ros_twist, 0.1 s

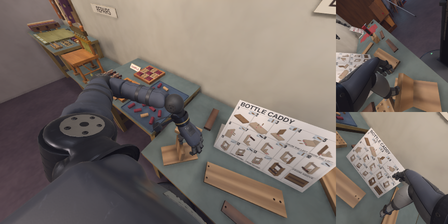R 470 -361 316, 0 0 -100, 88 48 0, 96, tips 15 -12 123, 21 106 124, 4 106 125, -13 107 122, -28 104 102. L 315 112 153, 0 0 -100, 9 100 0, 46, tips 15 -16 124, 21 -77 125, 4 -77 125, -12 -78 122, -28 -79 109. Base. Head 40 51. Camera 109 49 647, 48 41 -77, 64 -77 0

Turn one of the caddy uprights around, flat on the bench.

right_twist: {linear: {x: 0.000, y: 0.000, z: 0.000}, angular: {x: 0.00, y: 0.00, z: 0.00}}
right_gripper: {position: 0.096}
right_thumb: {thumb_x: 0.000, thumb_y: 0.000, thumb_z: 0.000}
right_index: {index_x: 0.000, index_y: 0.000, index_z: 0.000}
right_middle: {middle_x: 0.000, middle_y: 0.000, middle_z: 0.000}
right_ring: {ring_x: 0.000, ring_y: 0.000, ring_z: 0.000}
right_little: {little_x: 0.000, little_y: 0.000, little_z: 0.000}
left_twist: {linear: {x: 0.001, y: 0.004, z: -0.046}, angular: {x: 0.00, y: 0.00, z: 0.00}}
left_gripper: {position: 0.045}
left_thumb: {thumb_x: 0.000, thumb_y: 0.000, thumb_z: 0.000}
left_index: {index_x: 0.000, index_y: 0.000, index_z: 0.000}
left_middle: {middle_x: 0.000, middle_y: 0.000, middle_z: 0.000}
left_ring: {ring_x: 0.000, ring_y: 0.000, ring_z: 0.000}
left_little: {little_x: 0.000, little_y: 0.000, little_z: 0.000}
cmd_vel: {linear: {x: 0.000, y: 0.000}, angular: {z: 0.00}}
head: {pan: 0.00, tilt: 0.00}
